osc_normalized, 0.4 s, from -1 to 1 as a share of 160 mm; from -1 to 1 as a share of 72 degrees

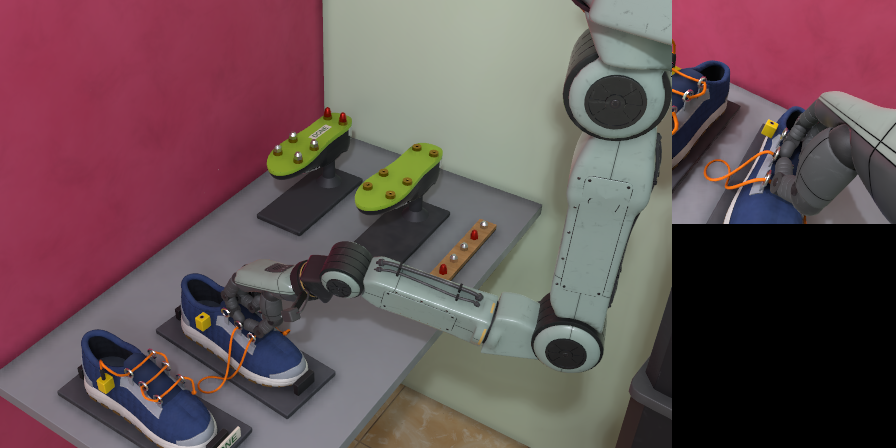R 567 190 897, 27 20 -94, 96 -1 27, 0, tips 23 45 129, 25 64 131, 8 52 82, -13 49 73. Base. Camera -249 897 1928, 52 -60 -61, -76 -65 -1

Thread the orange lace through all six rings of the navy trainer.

[0.008, -0.061, 0.001, -0.098, -0.040, -0.017, 1.00, 0.004, 0.015, -0.006, 0.002, -0.017, -0.012, 0.000, 0.007, -0.023, 0.000, 0.007, -0.018, 0.000, 0.000, 0.000]
